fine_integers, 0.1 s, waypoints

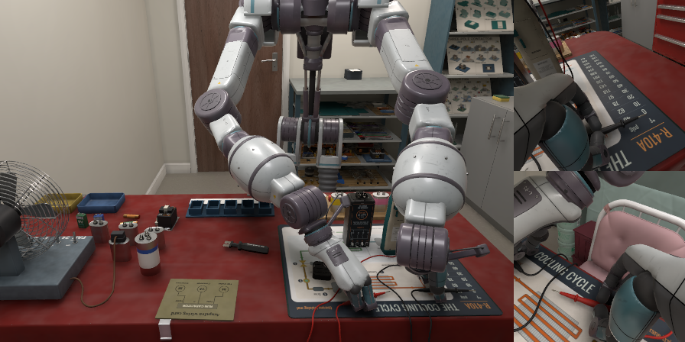R 772 167 3, -15 30 -94, 88 47 1, 0, tips 25 44 134, 28 68 136, 8 56 78. L 707 344 4, -3 35 -94, 100 7 0, 0, tips 26 -46 133, 27 -70 135, 9 -56 79. Base. Camera 1438 65 600, -90 -18 -39, -19 98 -1
77161,16748,336,-14626,-24362,-2714,0,2514,4441,13358,2758,6772,13567,838,5620,7800,70654,34436,417,-19457,-20958,-3502,0,2562,-4650,13285,2721,-6961,13541,879,-5617,7886,0,0,0

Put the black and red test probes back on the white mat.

77136,16637,281,-14609,-24432,-2663,0,2610,4971,13144,2862,6255,13278,839,5530,7873,70650,34583,357,-19520,-20838,-3653,76,2461,-5099,13136,2821,-6410,13191,882,-5621,7876,-43,-21,-6
